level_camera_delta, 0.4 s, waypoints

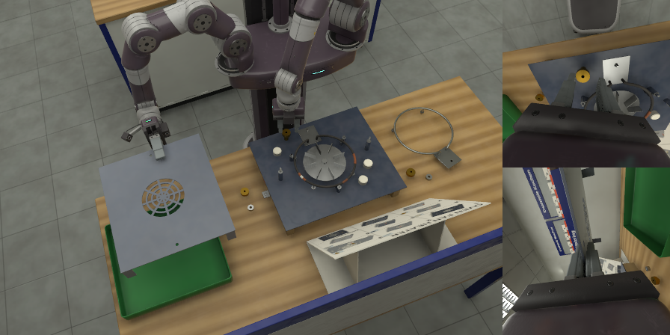R -342 1059 671, 33 -6 -94, 2 100 -5, 8. L 39 1140 818, 0 100 0, 100 0 -1, 40. Base. Camera 1277, -6 86 51, 100 7 0

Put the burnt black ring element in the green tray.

R500498500497500499492 L535497497500562500500
